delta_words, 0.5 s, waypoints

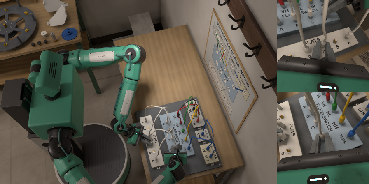R 66 1494 501, 3 65 76, 100 0 -4, 13. L -66 1492 538, 74 63 -22, -29 0 -96, 14. Base. Camera 1542, -7 87 49, 100 9 0

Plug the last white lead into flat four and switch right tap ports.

R right 1 down 7 away 1 tipnear 1 tipleft 1 close 13 L right 1 up 2 near 1 tipleft 2 close 14 B500500500
